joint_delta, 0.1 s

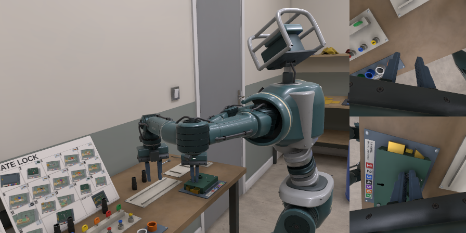R joints 74 -8 -92 77 74 -86 -31, 382 135 43, 1 1 -100, 89 46 1, 7. L joints 102 78 -104 110 92 -86 -8, 400 387 147, 1 -1 -100, -64 -77 0, 30. Torso joints 439. Base. Camera -288 1181 595, 58 -79 -21, -81 -58 -5

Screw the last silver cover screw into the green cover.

R486500514501483488794493 B500500500
